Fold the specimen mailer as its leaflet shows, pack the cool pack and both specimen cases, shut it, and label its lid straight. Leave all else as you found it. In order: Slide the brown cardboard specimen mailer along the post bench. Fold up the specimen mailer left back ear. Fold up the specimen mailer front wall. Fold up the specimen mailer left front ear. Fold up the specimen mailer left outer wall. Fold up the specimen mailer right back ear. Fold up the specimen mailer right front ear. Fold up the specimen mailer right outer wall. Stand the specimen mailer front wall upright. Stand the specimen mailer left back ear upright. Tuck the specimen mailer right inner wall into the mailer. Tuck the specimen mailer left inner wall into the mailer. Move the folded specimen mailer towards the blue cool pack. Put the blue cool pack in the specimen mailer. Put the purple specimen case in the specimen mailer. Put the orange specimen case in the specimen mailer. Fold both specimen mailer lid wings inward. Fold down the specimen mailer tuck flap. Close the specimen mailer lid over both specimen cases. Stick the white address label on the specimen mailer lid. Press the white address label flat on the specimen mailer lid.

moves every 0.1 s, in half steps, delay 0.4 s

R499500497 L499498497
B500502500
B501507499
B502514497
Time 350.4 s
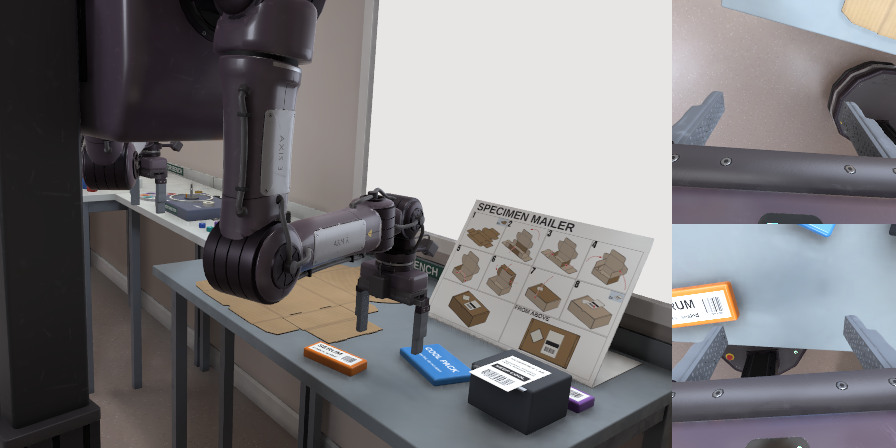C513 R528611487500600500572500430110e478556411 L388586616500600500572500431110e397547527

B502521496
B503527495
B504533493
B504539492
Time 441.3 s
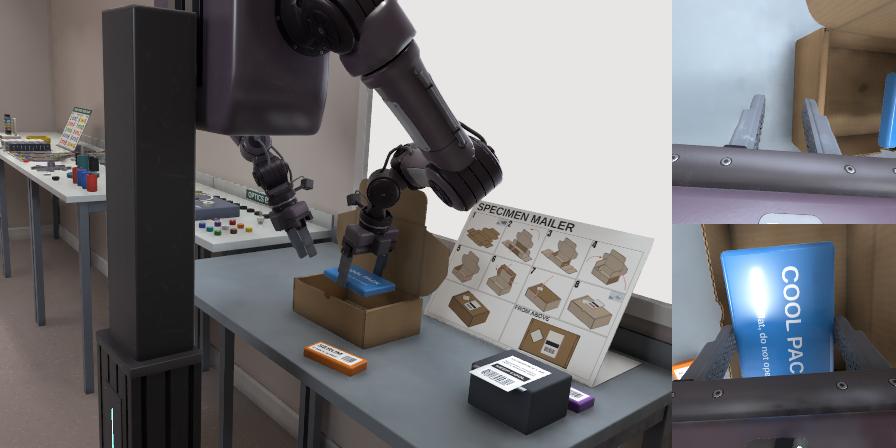C513 R518609558484597520579500562090e549535471 L490606597545589497554470422035e404493608

R500534496
R499514497
hold
R502498496
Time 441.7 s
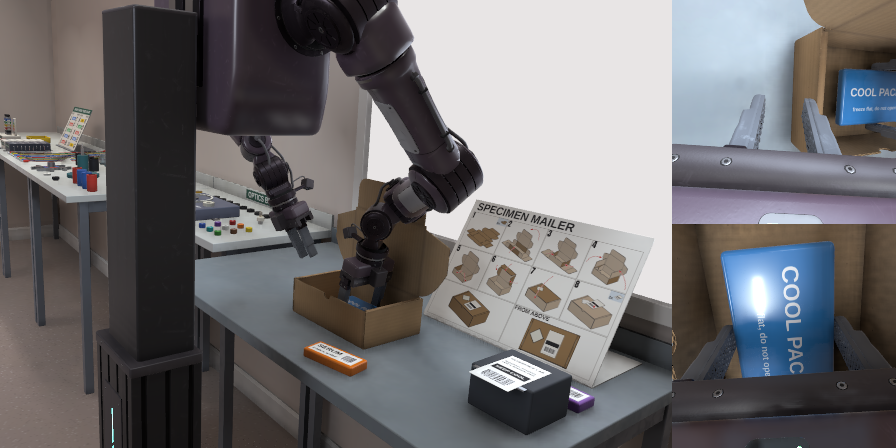C513 R519629559487598516578500562090e543538477 L490606597545589497554470422035e404493608

hold
R502500496500500500512
hold
hold
hold
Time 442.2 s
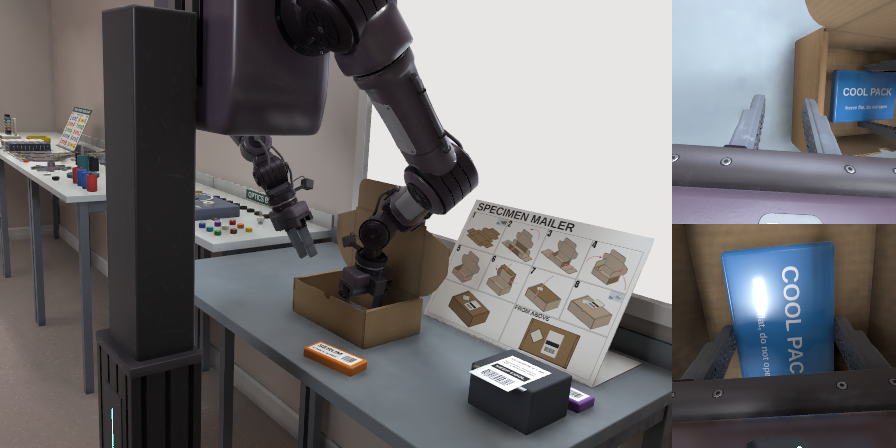C513 R519631560487598516579500562090e542538477 L490606597545589497554470422035e404493608

hold
R499498497
R499494497
R497472496502500501500
R496446494504500502500
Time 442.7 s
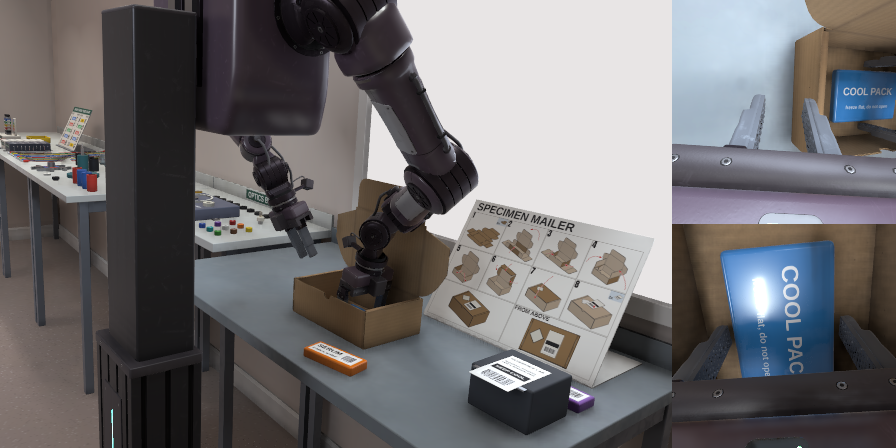C513 R519631560487598516578500562102e542538477 L490606597545589497554470422035e404493608

R495426493504500504500
R495414493504500504500
R495408493504500504500
R496414489504500504496
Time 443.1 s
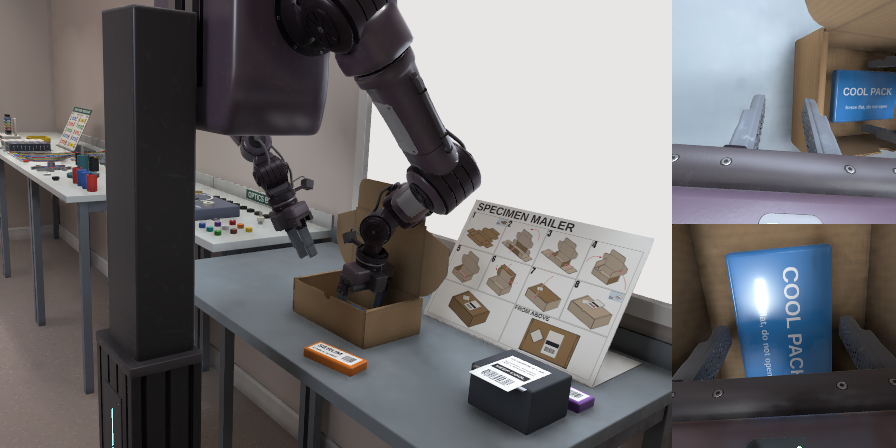C513 R519627559487598517578500562102e543538476 L490606597545589497554470422035e404493608

R510444458
R527476424500500500491
R539494408498502499500
R546498404498502499495
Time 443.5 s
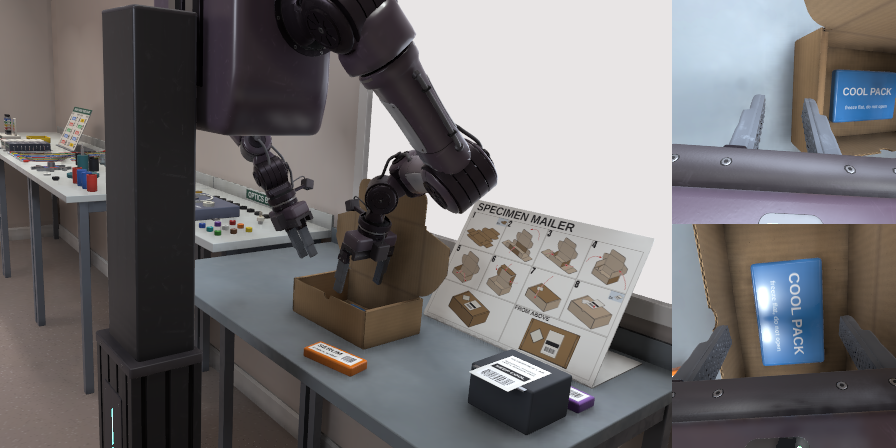C513 R518609558484596521579500562102e548536471 L490606597545589497554470422035e404493608

R553498408e528476418
R560496416498500499495
R566496421
R571494426498500499494
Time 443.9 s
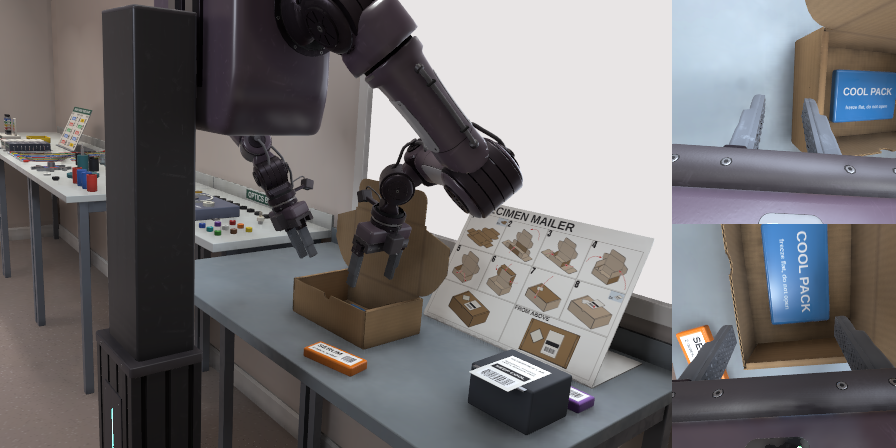C513 R525603543484596521579500561088e553535458 L490606597545589497554470422035e404493608

R579492432
R584490439498500499495
R589490444
R590490449498502499492
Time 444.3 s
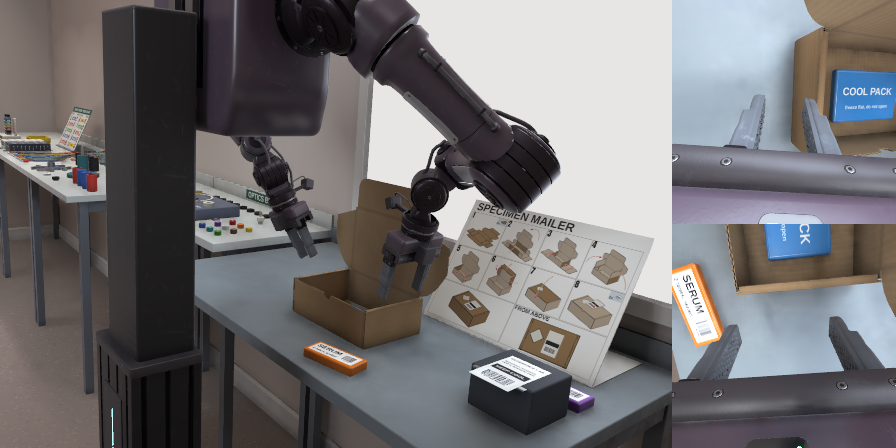C513 R541602523485597520579500561077e559527435 L490606597545589497554470422035e403493608

R592494454
R593500457498500499500
R593506457
R593514457498500499500
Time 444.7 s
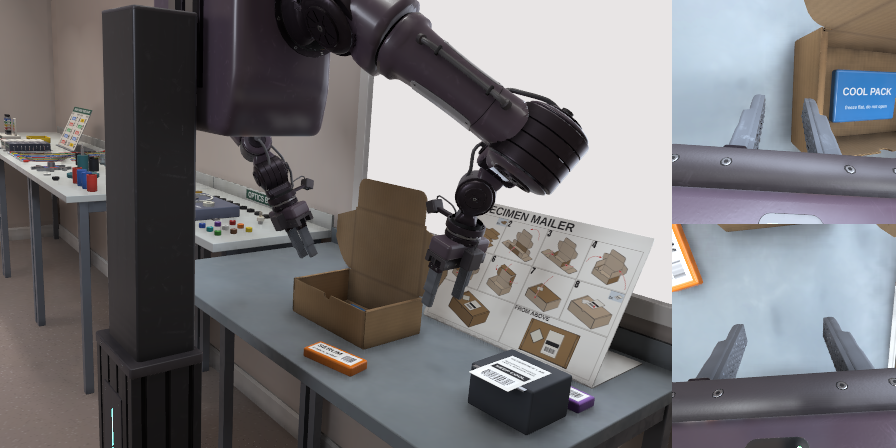C513 R558600512485597519579500561065e561521427 L490606597545589497554470422035e403493608

R589524457499502497500
R583530459499502497500
R576536460
R571538462498500499500
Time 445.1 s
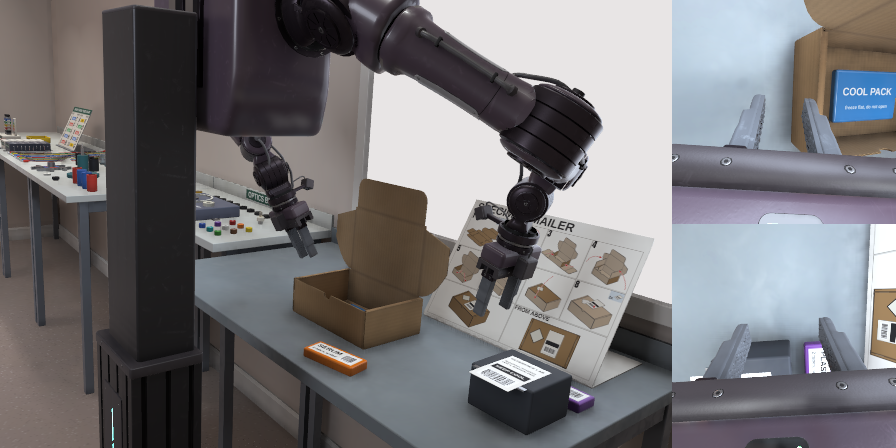C513 R578601503486597518580500561064e562516423 L490606597545589497554470422035e403493608

R557534466
R543524477499502497500
R522512487
hold
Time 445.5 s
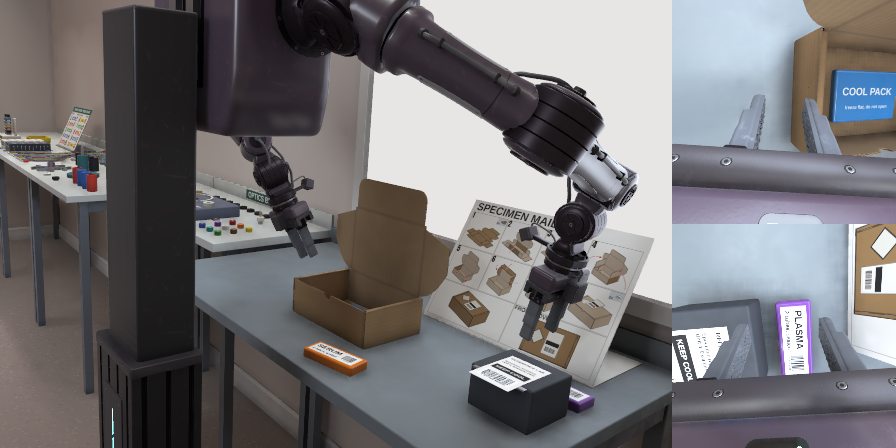C513 R597609494487598517580500560064e564515426 L491606597545589497554470422035e403493608

hold
hold
hold
hold
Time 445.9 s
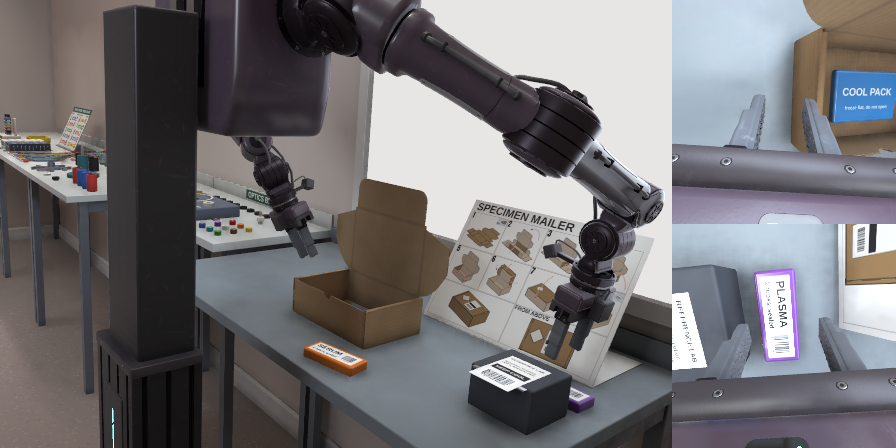C513 R605613490487598517581500559064e565516430 L491606597545589497554470422035e403493608

hold
R496498498
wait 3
R497518496
R496540494
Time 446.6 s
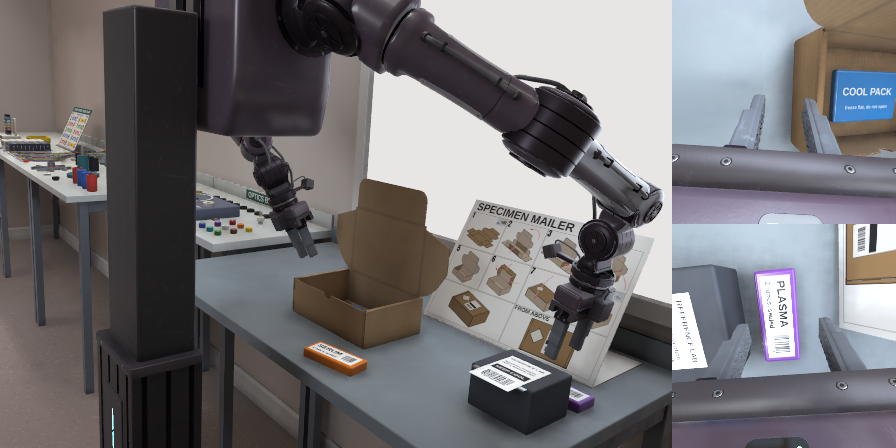C513 R605613490488598517581500559064e565516430 L491606597545589497554470422035e403493608

R495552493
R496552496
R496542496
R496532498
